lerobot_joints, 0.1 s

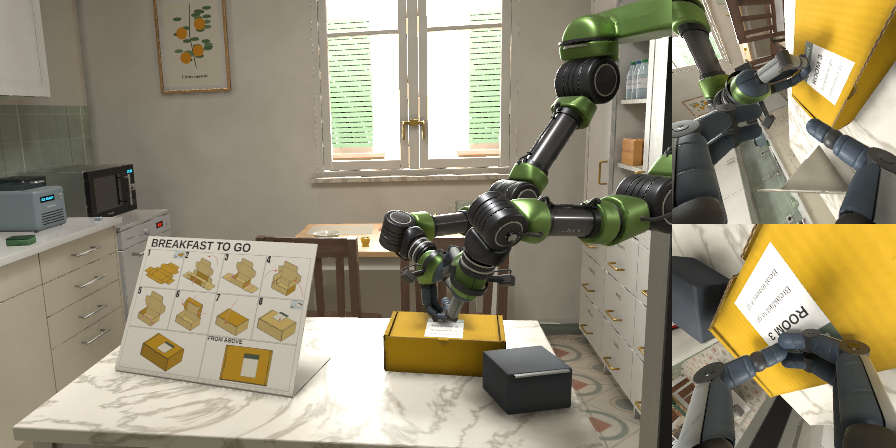R joints -1 34 56 65 -101 85, 633 -58 944, -10 42 -90, 19 -88 -43, 0, tips 0 -6 128, 12 3 129, -12 3 129. L joints -3 45 52 27 -90 -111, 694 12 1045, -23 -87 -44, 39 33 -86, 45, tips 0 32 133, 12 -30 134, -12 -30 134. Torso joints 700. Base. Camera 1352 932 1381, -41 -89 -18, -90 43 -4
{"right_j1.pos": -0.8, "right_j2.pos": 34.3, "right_j3.pos": 56.0, "right_j4.pos": 64.9, "right_j5.pos": -100.8, "right_j6.pos": 85.3, "right_grip.pos": 0, "right_thumb_x.pos": 0.0, "right_thumb_y.pos": -5.7, "right_thumb_z.pos": 127.8, "right_index_x.pos": 11.5, "right_index_y.pos": 3.4, "right_index_z.pos": 129.4, "right_middle_x.pos": -11.5, "right_middle_y.pos": 3.5, "right_middle_z.pos": 128.9, "left_j1.pos": -3.3, "left_j2.pos": 44.7, "left_j3.pos": 52.1, "left_j4.pos": 26.9, "left_j5.pos": -90.1, "left_j6.pos": -110.8, "left_grip.pos": 36, "left_thumb_x.pos": 0.0, "left_thumb_y.pos": 31.6, "left_thumb_z.pos": 133.0, "left_index_x.pos": 11.5, "left_index_y.pos": -30.3, "left_index_z.pos": 134.4, "left_middle_x.pos": -11.5, "left_middle_y.pos": -30.2, "left_middle_z.pos": 134.4, "t1.pos": 699.7, "forward.pos": 0.0, "left.pos": 0.0, "turn_left.pos": 0.0}

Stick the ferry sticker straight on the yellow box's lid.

{"right_j1.pos": -1.7, "right_j2.pos": 33.8, "right_j3.pos": 57.9, "right_j4.pos": 65.9, "right_j5.pos": -97.2, "right_j6.pos": 88.1, "right_grip.pos": 0, "right_thumb_x.pos": 0.0, "right_thumb_y.pos": -5.4, "right_thumb_z.pos": 127.1, "right_index_x.pos": 11.5, "right_index_y.pos": 4.8, "right_index_z.pos": 130.2, "right_middle_x.pos": -11.5, "right_middle_y.pos": 3.9, "right_middle_z.pos": 129.8, "left_j1.pos": 0.9, "left_j2.pos": 39.8, "left_j3.pos": 67.5, "left_j4.pos": 28.0, "left_j5.pos": -101.3, "left_j6.pos": -109.7, "left_grip.pos": 55, "left_thumb_x.pos": 0.0, "left_thumb_y.pos": 43.3, "left_thumb_z.pos": 143.9, "left_index_x.pos": 11.5, "left_index_y.pos": -42.7, "left_index_z.pos": 145.1, "left_middle_x.pos": -11.5, "left_middle_y.pos": -42.6, "left_middle_z.pos": 145.2, "t1.pos": 699.8, "forward.pos": 0.1, "left.pos": 0.0, "turn_left.pos": 0.0}
